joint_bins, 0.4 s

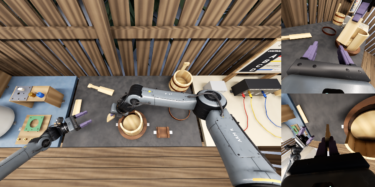R joints 67 7 -94 88 -51 -12 -15, 385 169 1015, -5 52 -86, -8 -86 -51, 13. L joints -5 68 -49 83 8 48 -132, 382 363 947, 55 -79 -27, -81 -59 8, 66. Torso joints 677. Base. Head 0 66. Camera 219 0 1707, 41 0 -91, 0 -100 0

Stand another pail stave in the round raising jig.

146 79 119 90 56 116 215 0 107 124 152 130 147 42 172 179 129 128 128 128 128 128
